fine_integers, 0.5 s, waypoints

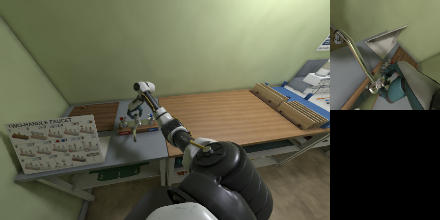R 557 -334 141, -1 0 -100, 49 87 0, 28, tips 15 25 124, 24 68 125, 7 68 125, -10 40 60, -21 40 54. Base. Head -48 42. Camera 49 -67 689, 50 -55 -67, -74 -67 0
55734,-33437,14095,-8019,-30317,54,2826,1493,2505,12397,2439,6831,12466,725,6831,12456,-985,4007,6007,-2110,3997,5423,0,0,0,-8371,7331

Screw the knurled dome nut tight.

55771,-33362,14209,-18185,-25634,37,1330,1875,5962,11057,2166,5167,11961,599,5084,11750,-981,4144,5685,-2134,4112,5172,13,8,-1,-8346,7330
